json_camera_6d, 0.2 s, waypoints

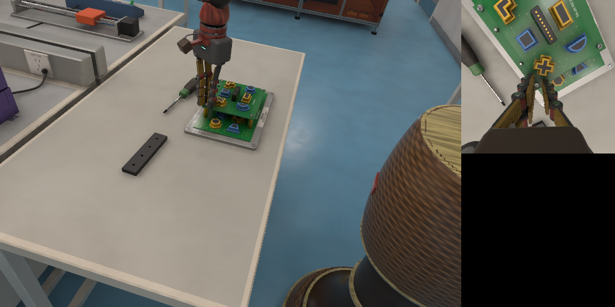R -61 -147 869, -11 75 65, 68 53 -50, 13. Camera 531, 11 -75 -65
{"arm": {"position": [-0.061, -0.147, 0.869], "rotation": [0.722, -0.390, 0.571, 0.683, 0.532, -0.501], "gripper": 0.013}}

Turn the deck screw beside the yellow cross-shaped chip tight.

{"arm": {"position": [-0.082, -0.139, 0.855], "rotation": [0.720, -0.394, 0.572, 0.687, 0.527, -0.501], "gripper": 0.013}}
